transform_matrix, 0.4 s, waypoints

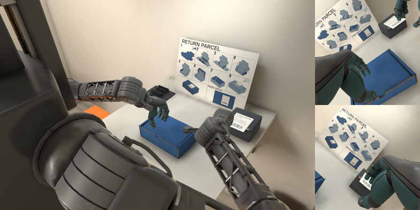R 557 -174 949, 43 8 -90, 88 19 43, 43, tips 15 16 125, 21 76 126, 4 73 126, -12 74 122. L 442 37 951, -1 0 -100, -100 2 1, 43, tips 15 -18 124, 21 -76 126, 4 -76 125, -13 -77 122. Base. Camera -43 -448 1525, 58 57 -58, 66 -74 -8
right matrix: -0.209 0.880 0.427 0.557 0.978 0.193 0.080 -0.174 -0.012 0.434 -0.901 0.949; gripper: 0.043; thumb: 0.015 0.016 0.125; index: 0.021 0.076 0.126; middle: 0.004 0.073 0.126; ring: -0.012 0.074 0.122
left matrix: -0.018 -1.000 -0.007 0.442 -1.000 0.018 0.000 0.037 0.000 0.007 -1.000 0.951; gripper: 0.043; thumb: 0.015 -0.018 0.124; index: 0.021 -0.076 0.126; middle: 0.004 -0.076 0.125; ring: -0.013 -0.077 0.122
base: 0.000 0.000 0.000

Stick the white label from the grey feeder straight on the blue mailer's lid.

right matrix: -0.063 0.641 0.765 0.585 0.998 0.051 0.039 -0.187 -0.014 0.766 -0.643 0.924; gripper: 0.031; thumb: 0.015 0.024 0.125; index: 0.021 0.069 0.126; middle: 0.004 0.070 0.126; ring: -0.012 0.070 0.122
left matrix: -0.018 -1.000 -0.006 0.442 -1.000 0.018 0.000 0.037 0.000 0.006 -1.000 0.951; index: 0.021 -0.076 0.125
